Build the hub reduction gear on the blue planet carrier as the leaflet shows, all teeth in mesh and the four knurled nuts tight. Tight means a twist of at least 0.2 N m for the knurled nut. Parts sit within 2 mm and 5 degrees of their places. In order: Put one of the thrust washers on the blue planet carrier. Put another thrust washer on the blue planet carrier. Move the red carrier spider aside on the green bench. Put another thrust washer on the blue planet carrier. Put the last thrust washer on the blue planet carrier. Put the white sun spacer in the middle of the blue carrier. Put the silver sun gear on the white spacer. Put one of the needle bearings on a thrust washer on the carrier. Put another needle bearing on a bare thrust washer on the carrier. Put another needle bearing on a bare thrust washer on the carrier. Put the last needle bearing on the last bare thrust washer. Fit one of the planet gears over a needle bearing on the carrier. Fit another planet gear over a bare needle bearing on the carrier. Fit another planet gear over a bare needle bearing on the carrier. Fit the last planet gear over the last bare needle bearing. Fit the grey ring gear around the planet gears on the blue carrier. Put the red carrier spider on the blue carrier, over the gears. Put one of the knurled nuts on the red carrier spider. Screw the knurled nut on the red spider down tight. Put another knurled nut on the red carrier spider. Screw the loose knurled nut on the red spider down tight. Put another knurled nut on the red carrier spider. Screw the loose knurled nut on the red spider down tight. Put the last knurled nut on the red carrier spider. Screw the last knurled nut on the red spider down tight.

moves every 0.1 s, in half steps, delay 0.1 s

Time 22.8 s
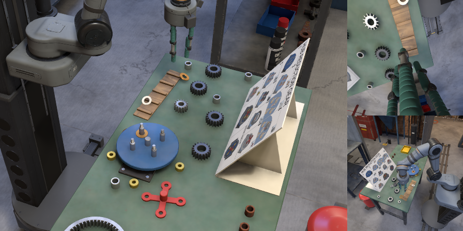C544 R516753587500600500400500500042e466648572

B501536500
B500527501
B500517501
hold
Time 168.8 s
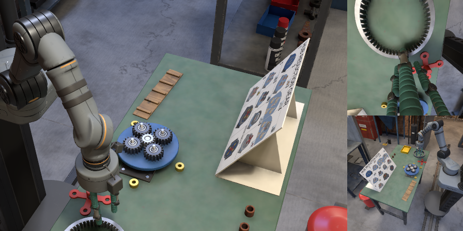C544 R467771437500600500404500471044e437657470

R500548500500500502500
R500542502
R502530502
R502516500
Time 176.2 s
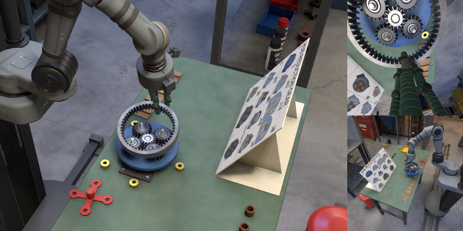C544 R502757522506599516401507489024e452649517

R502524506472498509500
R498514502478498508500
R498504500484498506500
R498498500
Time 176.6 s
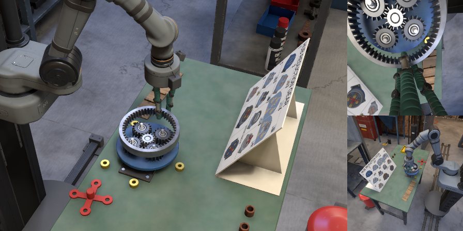C544 R503763524501600502401501488024e457651522

hold
hold
hold
hold
R494492500
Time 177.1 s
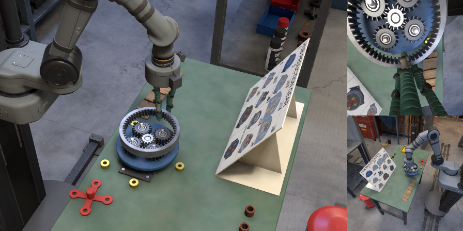C544 R503764524500600500401500488024e458651523

R494494500
hold
R496492500
hold
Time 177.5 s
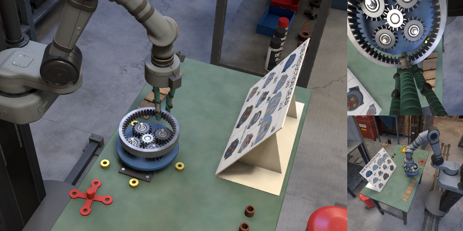C544 R503764524500600500401500487024e458651523

hold
R494494496
R492494492492500504500
R492494488
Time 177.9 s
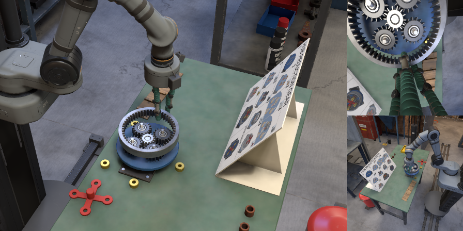C544 R502764524500600499401500487024e458651523

R492494488
R492494490492498504500
R494496492
R496500494492498502500
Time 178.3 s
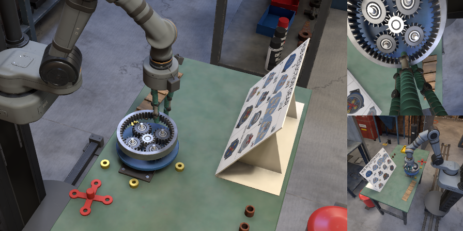C544 R501764521499600499401499487024e458651522

R496504498
R496508500490500506500
R498514502
R498514500492500504500
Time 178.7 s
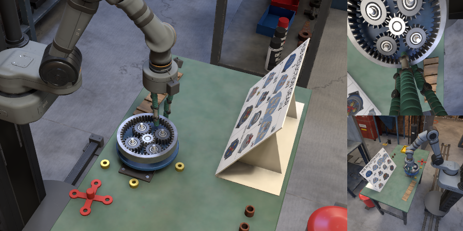C544 R501768521499600498401499486024e459651522

R496512500496500502500
R494510500498500502500
R496510500498500500500
hold
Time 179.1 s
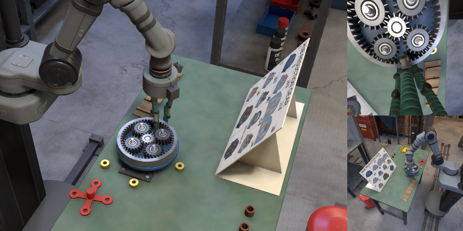C544 R501772521499600499401499486024e463653522

hold
R500502500500500500500
hold
hold
R500498500
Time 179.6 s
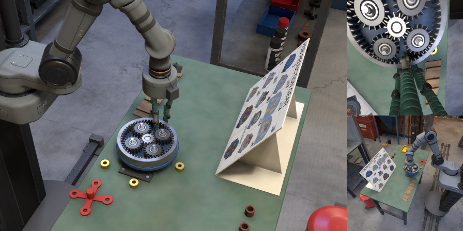C544 R501772521500600499401500486024e463653522

R500494502500502500500
R500492502
R500494502
R500498502
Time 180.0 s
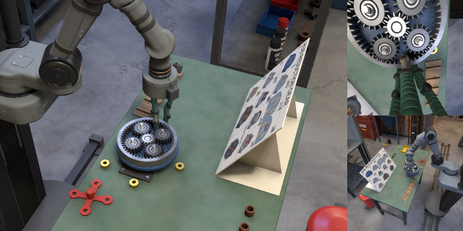C544 R501772521500600499401500486024e463653522

R500502502
hold
hold
R500492500494500502500
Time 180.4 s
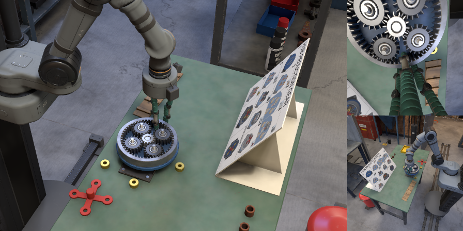C544 R501772521500600499401500486024e463653522

hold
R500492500
hold
R498490500494500502500
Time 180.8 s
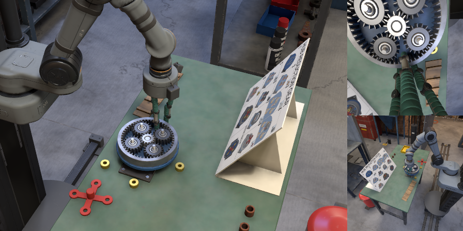C544 R502772521500600498401500487024e463653522

hold
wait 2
R498492500494500502515
R498502500500500500514
hold
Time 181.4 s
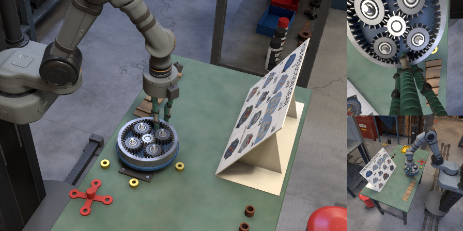C544 R502772521500600498401500487025e463653522

hold
R500500500
R500488500504500500500
R498472500508500498500
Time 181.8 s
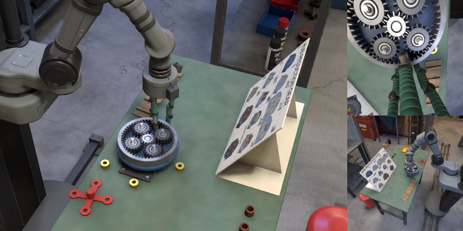C544 R501772521500600499401500487038e462653521

R492446490
R486420480500500500495
R471420459
R451442435
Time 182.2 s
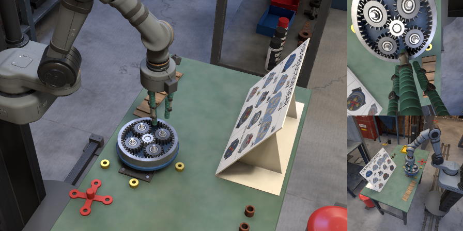C544 R500760519502600502401502487038e453649519

R440474419
R436502413
R434520415
R436530417
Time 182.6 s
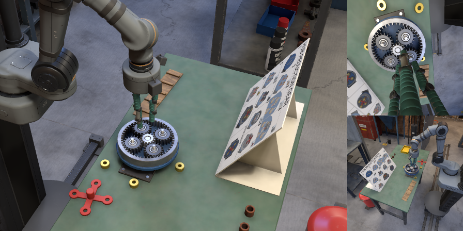C544 R488754503502600502401502487033e439647512

R438532417498500502500
R438530417
R438530417498500502500
R438532417
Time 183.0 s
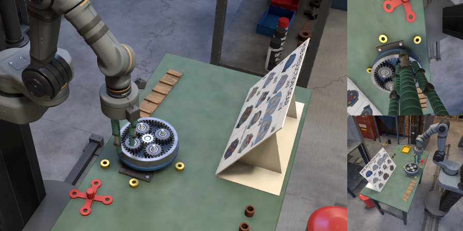C544 R475760485501600502401501486033e434647503

R436534417498500502500
R436532417
R443526425
R455520439
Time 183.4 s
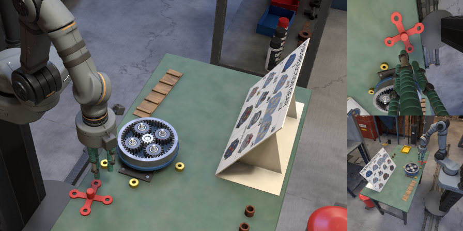C544 R459768465500600502401500486033e431649488

R473512461
hold
R500500498
hold
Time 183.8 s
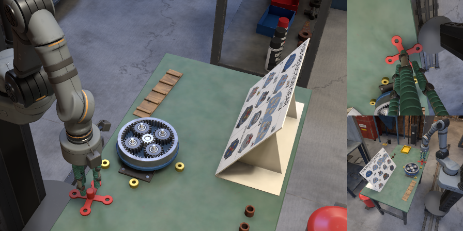C544 R454770458500600501401500486033e430650484

hold
R500500500498500500500
R500502500
R504512502
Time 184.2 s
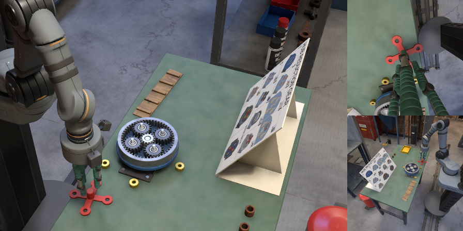C544 R454770458500600500401500486033e430650484

R506522502
R504532502
R504536502498500500500
R502530502
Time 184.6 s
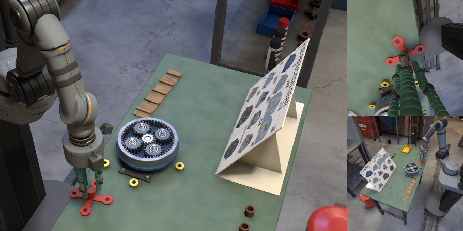C544 R455775458500600500401500486033e434651481

R502518500
R500508500
hold
R500500500
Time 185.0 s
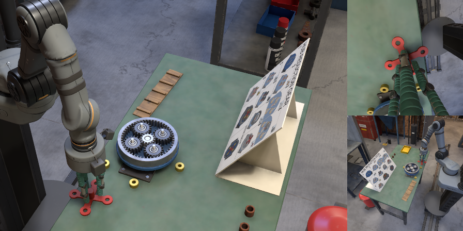C544 R456780458500600499401500486033e437653479

R500500500500500500480
hold
hold
hold
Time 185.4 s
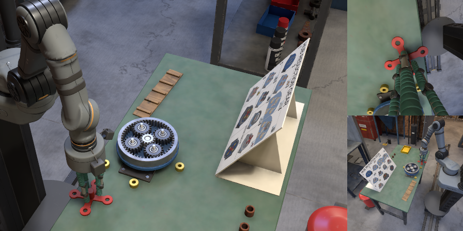C544 R456780458500600499401500486027e437653479

hold
hold
R502500500500500500492
R502484500
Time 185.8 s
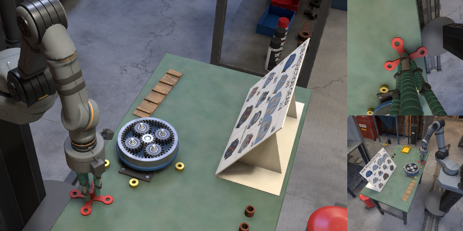C544 R456780458500600499401500486020e437653479

R502460502
R510436512500496500500
R525420528500488500500
R543422547500480502500
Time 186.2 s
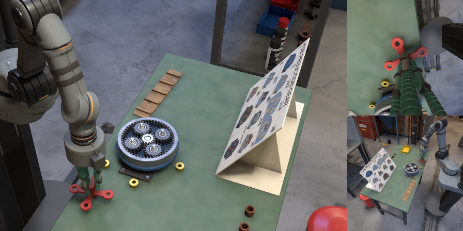C544 R456772459500600499401500485020e433650485

R557440565500472502500
R565460573500468500500e503496542
R567472577502468500500
R567482577502468500500
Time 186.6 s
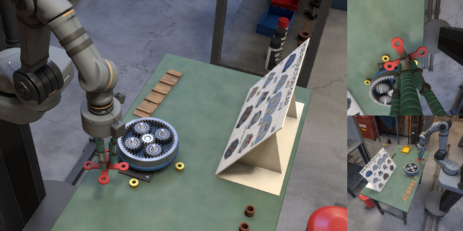C544 R468759472499600498406499467020e430647498

R569488577502468500500
R570494579502468500500
R572496579502468498500
R565500571500472498500
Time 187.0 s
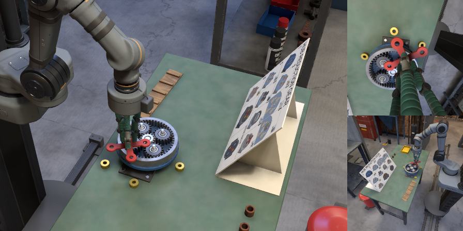C544 R484756491499600499418499443020e440648506

R549508557500478498500
R529508535502486498500
R512502512
hold
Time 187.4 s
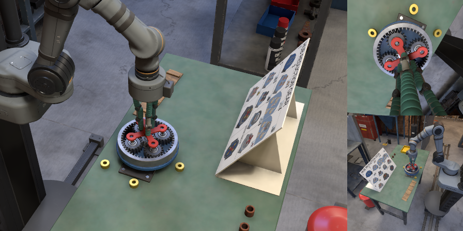C544 R494757502500600499427499431020e446649509

hold
hold
hold
hold
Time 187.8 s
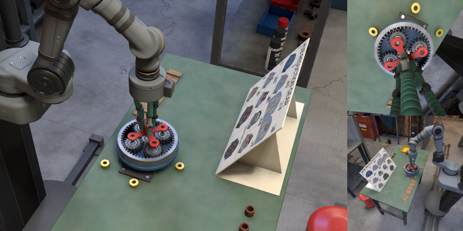C544 R493757501500600500427500432020e446649509

R502498500
hold
hold
R500500500
R500508500
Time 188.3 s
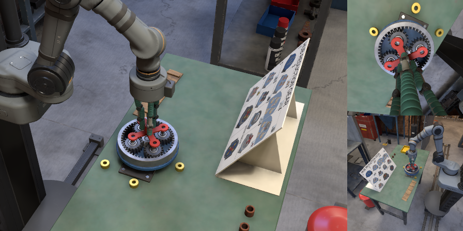C544 R494757501500600500427500432020e446649509

R500518500
R500522500
R500524500
R500526500
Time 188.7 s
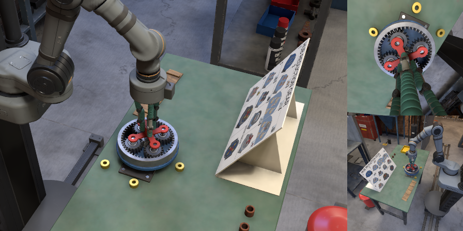C544 R494759501500600500427500432020e448649509

hold
hold
hold
R500512498
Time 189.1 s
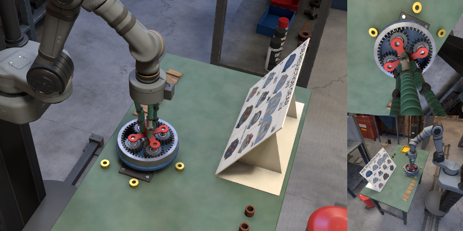C544 R494760501501600500427500432020e448649509

R502504498
R502496498
R502492498
R500490500
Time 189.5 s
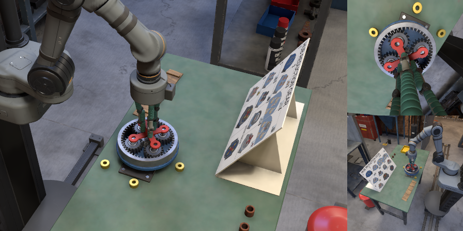C544 R494759501500600500427500432020e448649509

hold
hold
hold
R496500500
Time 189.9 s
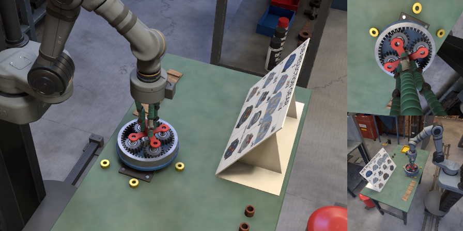C544 R494759501500600500427500432020e448649509

R492502500
R494500500500502500500
hold
hold
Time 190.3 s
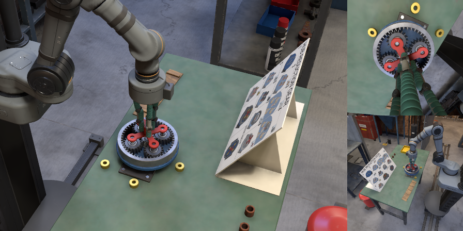C544 R493759501500600500426500432020e447649509

hold
R500500500
R500504500
R500506500
R500508500
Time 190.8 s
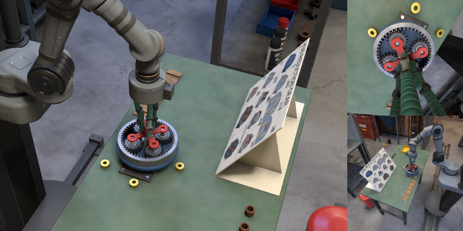C544 R493759501500600500426500432020e448649509

R500508500
R500508500
R498508500
R498508500
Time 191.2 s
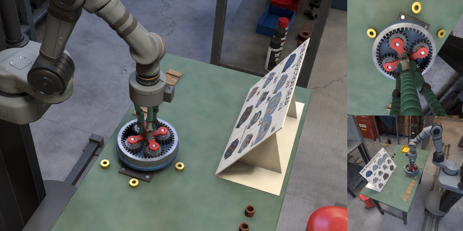C544 R493762501500600500426500432020e449650509

R500508500
hold
hold
hold
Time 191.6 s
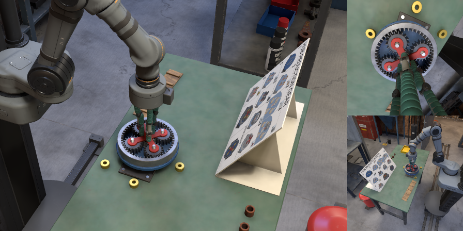C544 R493763501500600500426500432020e450650508

R500500500500498500515
R500500500500498500507
hold
hold
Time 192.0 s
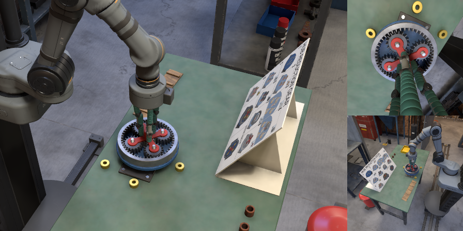C544 R493763501500600500427500432027e450650508

R500498500
R500480500
R496460500
R482444494500492500500
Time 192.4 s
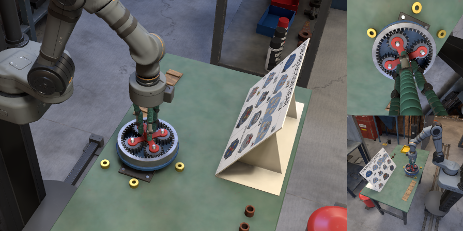C544 R493760501500600500427500432027e449649509

R466444485500482502512
R446476475500470502500
R431516467500464502500
R423536465500460502500
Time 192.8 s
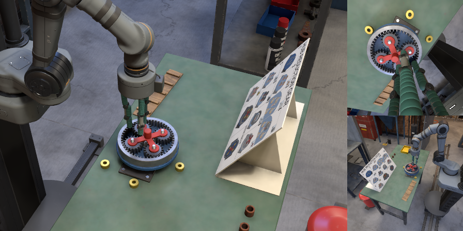C544 R485753497500600499439500421036e437647508

R423538467500460502500
R425540467500460500500e463500469
R431544467500462500500e471502459
R450548477500468502500e497506464
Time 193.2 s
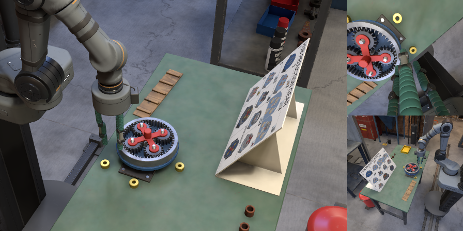C544 R468762490500600499466499406039e428646503

R476544490500476502500e517508470
R494528498
R498508500500496500500
hold
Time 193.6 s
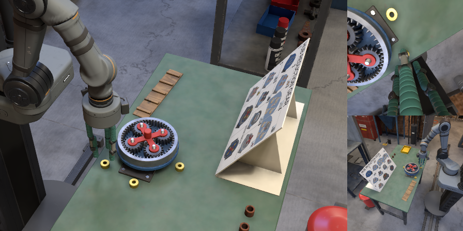C544 R463769487499600499480499402039e430648496

hold
R498514500502502500500
R496530502
R496544502502500500500
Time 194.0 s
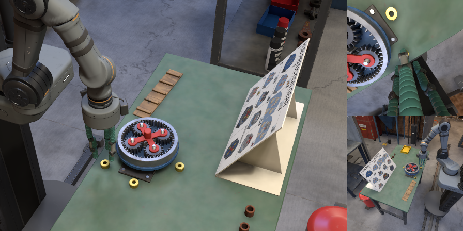C544 R463771487500600500480500402039e430648496

R498548500
R498542500
R500530500e514516488
R500516500500500498500
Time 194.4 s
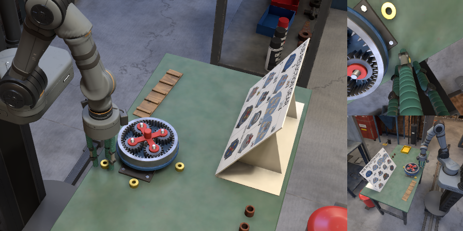C544 R462781488499600500480500402039e439652492

R498504500500500498480
hold
hold
hold
